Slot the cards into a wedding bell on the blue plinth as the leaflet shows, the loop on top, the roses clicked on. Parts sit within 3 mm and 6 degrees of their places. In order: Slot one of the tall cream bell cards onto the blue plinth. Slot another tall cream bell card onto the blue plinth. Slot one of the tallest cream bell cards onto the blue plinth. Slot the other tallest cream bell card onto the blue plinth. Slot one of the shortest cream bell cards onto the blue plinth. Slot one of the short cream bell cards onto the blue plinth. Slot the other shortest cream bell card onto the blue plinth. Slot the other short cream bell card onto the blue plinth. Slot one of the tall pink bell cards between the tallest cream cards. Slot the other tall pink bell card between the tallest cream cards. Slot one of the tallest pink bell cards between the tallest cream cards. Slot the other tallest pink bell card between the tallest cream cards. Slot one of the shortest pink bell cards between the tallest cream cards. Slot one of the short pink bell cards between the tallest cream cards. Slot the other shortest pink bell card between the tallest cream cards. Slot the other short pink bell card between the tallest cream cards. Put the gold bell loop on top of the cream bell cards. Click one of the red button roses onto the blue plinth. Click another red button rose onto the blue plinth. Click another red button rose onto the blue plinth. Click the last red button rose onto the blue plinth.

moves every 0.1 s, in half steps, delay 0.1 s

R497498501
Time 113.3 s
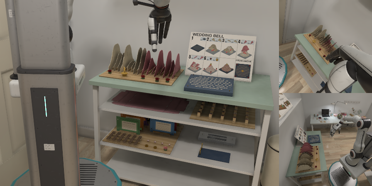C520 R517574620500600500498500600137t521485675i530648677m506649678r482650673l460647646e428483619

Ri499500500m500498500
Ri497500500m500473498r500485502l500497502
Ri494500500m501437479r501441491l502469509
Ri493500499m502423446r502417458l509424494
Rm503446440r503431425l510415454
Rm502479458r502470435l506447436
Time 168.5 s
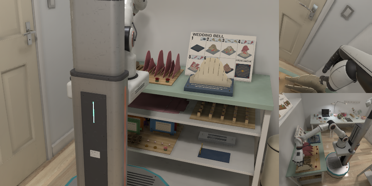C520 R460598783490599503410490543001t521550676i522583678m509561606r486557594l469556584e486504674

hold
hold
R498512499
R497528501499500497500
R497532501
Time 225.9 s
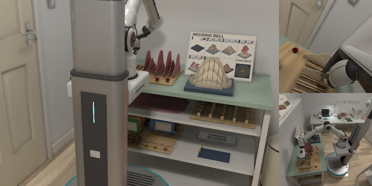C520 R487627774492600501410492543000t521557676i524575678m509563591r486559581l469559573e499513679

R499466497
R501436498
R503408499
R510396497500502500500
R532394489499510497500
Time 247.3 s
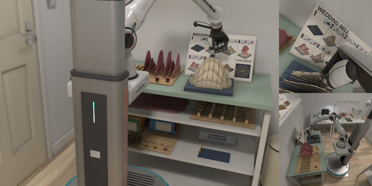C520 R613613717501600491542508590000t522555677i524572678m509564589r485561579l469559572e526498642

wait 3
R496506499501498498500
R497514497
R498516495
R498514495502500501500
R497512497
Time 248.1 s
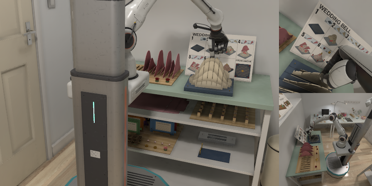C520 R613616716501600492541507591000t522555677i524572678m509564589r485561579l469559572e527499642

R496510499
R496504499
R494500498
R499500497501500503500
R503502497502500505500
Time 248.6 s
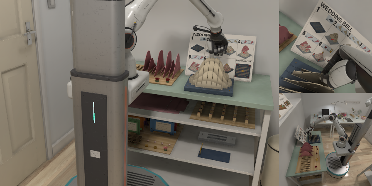C520 R612618716501600492541507591000t522555677i524572678m509564589r485561579l469559572e527500642

hold
hold
hold
R497498497492500503500
R498498495484500507500
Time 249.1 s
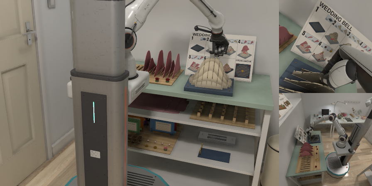C520 R613619716498600492541508591000t522555677i524572678m509564589r485561579l469559572e529501643

R498500493478500506500
R498500493476500508500
R498504495477500508500
R500508496481500505500
R498512499485498505500
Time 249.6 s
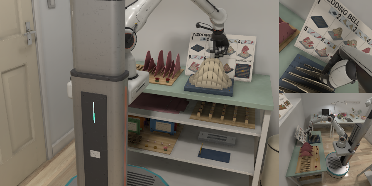C520 R613620713491596474540528587000t522554677i524572678m509564589r485561579l469559572e532506648

R501514498489498502500
R501512496
R502506494496500499500
hold
hold
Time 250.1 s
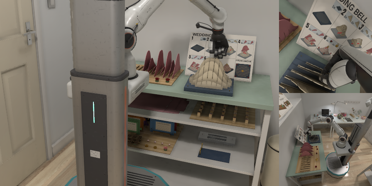C520 R612621714490594467540534585000t523553677i524572678m509564589r485561579l469559572e533508650

R502502494
R502500494
R502500494
R500500496
hold
Rt501513496i501495498
Rt500504499i500498500
R500500496t500499500i500501500
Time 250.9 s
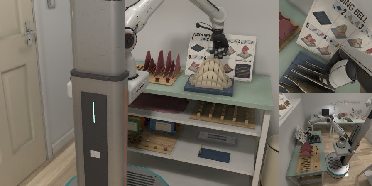C520 R612621714490594467540534585000t523553677i524572678m509564589r485561579l469559572e533508650

hold
R499500497t500500499i499503501
Rt500500499i499505501
Rt500497499i498510501m500499502r500499502l500499502
Rt499496499i498515500m500499508r501496505
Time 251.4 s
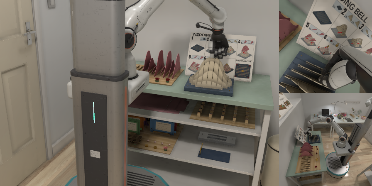C520 R612621713490594467540534585000t523549677i524572678m509564589r485561580l469559572e533508650

Rt499498500m500496507r500498508l501497507
Rt499500500i499505500m500499508r500499505l501499504
Ri500498500m500502505r500500503l501498508
Rm500502505r500500503
Rt499500500m500499505l501499505
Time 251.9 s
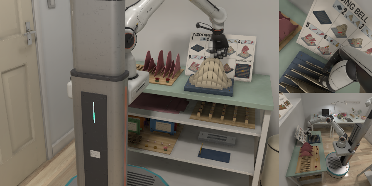C520 R612621713490594467539535585004t522548677i522584678m509562600r486558587l469556579e533508650

Rt499500500i500499500m500499504r500500503
Rr500500503l501500502
Rr500500503
Rr500500503
hold
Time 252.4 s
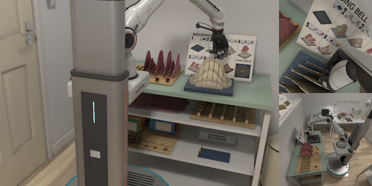C520 R612621713490594467539534585003t521548677i522582678m509562605r486558593l470555585e533508650

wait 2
R498494499
R499478502
R498460506t500498500i500501500
R486442509502504501500t500499500
R468436515502510501500t500501500
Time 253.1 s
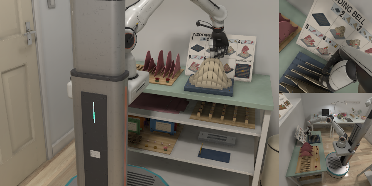C520 R612616714490594467540534585004t521547677i523582678m509562605r486557594l470555585e530506649

R440448528503518499500t501503500i500501500
R416464540505524498500
R399480549506528496500t500501500
R392488550507532494500
R392492550509534495500
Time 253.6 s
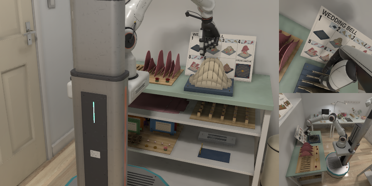C520 R592605725486596475558529576002t521550677i523583678m509562605r486557594l470555585e514494647

R393492548508536497500
R401492545506536496500
R409494541507536494500
R411492540507540492500
R414494539506542491500
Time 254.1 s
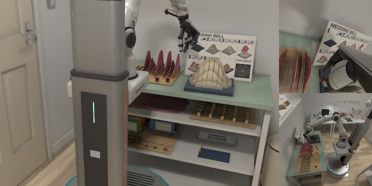C520 R565604738485598487582520553002t521549677i523583678m509562605r486557594l470555585e499488646

R416494538506542491500
R414496539504546491500
R412494538504550491500
R413496541503550488500
R416496540501550487500
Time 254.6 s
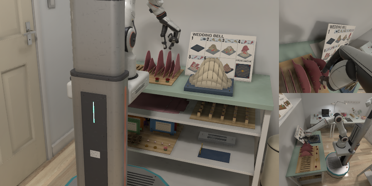C520 R542603749491600498599509514002t521549677i523583678m509562605r486557594l470555585e489489653

R416498538500552489500
R421498538497550490500
R426500535497546490500
R434506530497540492500
R451512522498530495500
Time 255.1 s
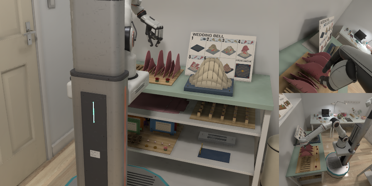C520 R521602760504600500595497469002t521549677i523583678m509562605r486557594l470555585e480501671

R466518515496522499500
R483512506497512501500
R496506500
hold
hold
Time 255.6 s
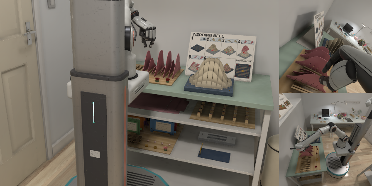C520 R514604763506600498590494456002t521549677i523583678m509562605r486557594l470555585e478506677

hold
hold
R503498497
R505498498
hold
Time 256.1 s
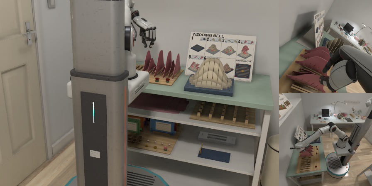C520 R515605763505600498590494457002t521549677i523583678m509562605r486557594l470555585e479506677

hold
hold
R498514499501500498500
R497528503501500496500
R499532504501500496500
R500522500
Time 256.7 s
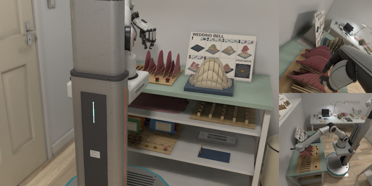C520 R515609764507600498590493457002t521549677i523583678m509562605r486557594l470555585e478509679

R501520498
R501518498500500500500
R501510498
hold
hold
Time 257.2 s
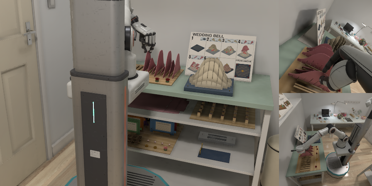C520 R514613764508600498590492456002t521549677i523583678m509562605r486557594l470555585e478510680

Rt500505500i500496500
hold
Rt500505500i500495500
Rt500504500i501495500
Rt500504500i501495500
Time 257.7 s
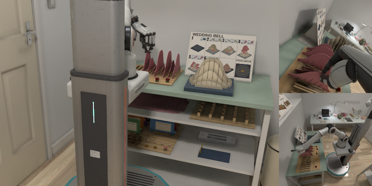C520 R514613764508600498590493456000t521555677i523578678m509562605r486557594l470555585e478510680

Rt500504500i501496500
R501490496t500503499i500497499r500500499l500500499
R501472496t501507497i501492497m500500497r500500497l500501497
R501460498t501512495i502488495m500499495r500500496l501500496
R501460498r500500496l501501496
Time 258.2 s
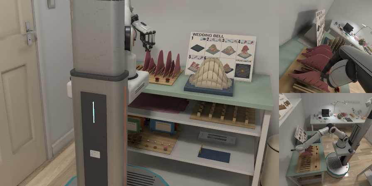C520 R515609764508600499590493457000t522557676i523575678m509562602r486557591l470556582e478508678

R501472498t501512496i502488496m500500495r500500496l501501496
R501486498m500500495r500500496l501501496
Rr500501496l501501497
Rm500500496r500501496l500501497
Rm500500496r500501496l500501497
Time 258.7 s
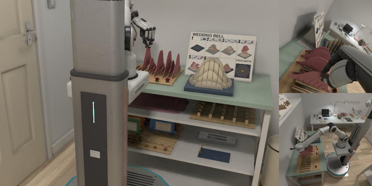C520 R514605764507600498590493456000t521557676i523575678m509562595r486558585l470558577e478507678

R501482496
R501452496m500501496r499501497l500501497
R503422497
R505404493
R517400483m500501498r500502498
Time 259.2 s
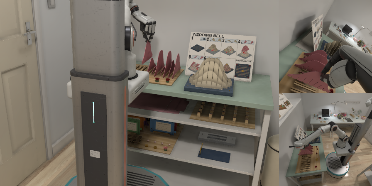C520 R515593763507600499590493456000t521557676i524575678m509563590r486559581l469559573e478504675

R536402469
R558422450
R577450436498500499500
R589472427
R591486426
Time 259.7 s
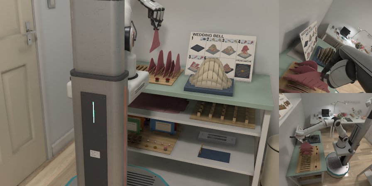C520 R531573750507600499590493457000t521557676i524575678m509564589r486560579l469559572e483492659

R592490424
R593490422
R590490424499498497500
R590490424
R593492422
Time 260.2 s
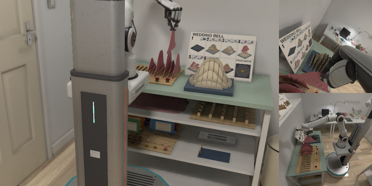C520 R556570730507600499590493458000t521557676i524575678m509564589r486560579l469559572e488485644

R590492424498500499500
R589492425
R589490425499498497500
R581492431
R571492440
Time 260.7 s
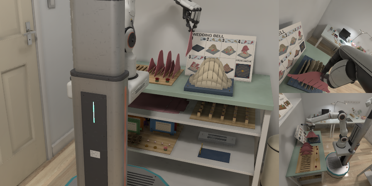C520 R581569710507600498591493459000t521557676i524575678m509564589r486560579l469559572e492482635

R560496451
R551498458
R542502463499500497500
R536508469
R528512477
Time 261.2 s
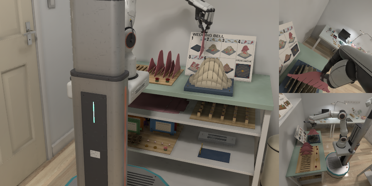C520 R594569699507600498591493459000t521557676i524575678m509564589r486560579l469559572e494482632

R517514485
R507512492
R501508496
R501504498
hold
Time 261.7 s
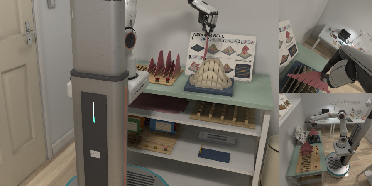C520 R597572697508600498591492459000t521557676i524575678m509564589r486560579l469559572e495482632

hold
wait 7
R496498499t502512496
hold
hold
hold
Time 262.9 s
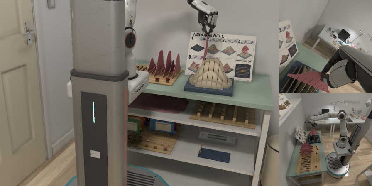C520 R597572697508600498591492459000t522557676i524575678m509564589r486560579l469559572e495482632

R500506500499498497500
R499512502500498496500
R497514501500500496500
R500512500500500496500
R500514500
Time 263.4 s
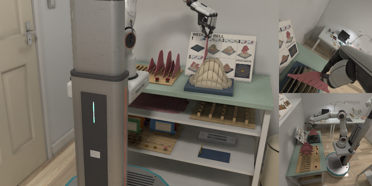C520 R597575698511599497591489460000t522557676i524575678m509564589r486560579l469559572e495483633

R498516499
R499518497
R499520497
R499522497
R498520499
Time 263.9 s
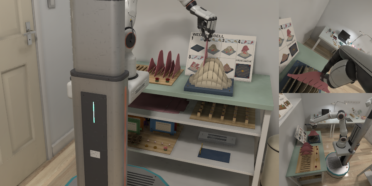C520 R597581698511599497591488460000t522557676i524575678m509564589r486560579l469559572e496483634

R498512499
hold
hold
R499512497
R499528497
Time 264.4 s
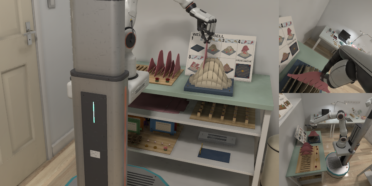C520 R597583698511599497591488460000t522557676i524575678m509564589r486560579l469559572e497483635

R499540497
R498544499
R498544499
R498542499
R499542497
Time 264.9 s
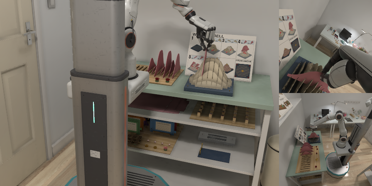C520 R597595698511599497591488460000t522557676i524575678m509564589r486560579l469559572e500485639

R499548497
R499552497
R498548499
R498536499
R498522499
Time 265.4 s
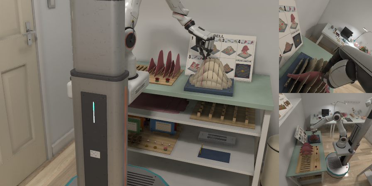C520 R597608698511599497591488460000t522557676i524575678m509564589r486560579l469559572e504488644

R499510497
hold
hold
Rt501506499i501494498
Rt499500500i500499500
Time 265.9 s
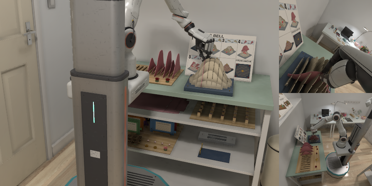C520 R597610698512599497591488460000t522557676i524575678m509564589r486560579l469559572e505489644

Rt500499500i500501500
R499500497t500498500i500501500
Ri500502500
Rt500498500i499503500
Rt500497499i499504499
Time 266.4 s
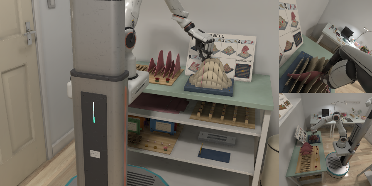C520 R597610698511599497591488460000t521554677i523577679m509564589r486560579l469559572e505489644

Ri499504500m500499503r500499502l500499502
Rt501499500r500496504l501497504
Rt500499501m500498510r500498508l501497508
R500488500m500499507r500499506l501499505
R500472500r500500504l500500503
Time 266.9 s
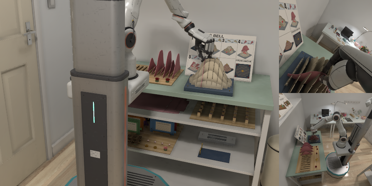C520 R597609698511599497591488460000t521551677i522581678m509561597r486558587l470556579e504489644

R493462506t500498500i500502500m500498505r500500503l500500502
R484462519m500498505r500500503l500500502
R472472538t500499500r500500503l501500502
R459482561m499501502r500500503l501500502
R447494574499500502500m499501502r500500503l501500502
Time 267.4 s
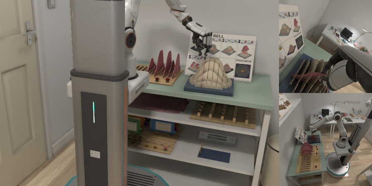C520 R592601706512599497591488460001t521550677i523583678m509560603r486557591l470556582e501488645

R441498584m500501502l500500502
R439500585501500503500m500501502
R438500587502502505500m500501501
R441500584502502505500
R445500579502502505500
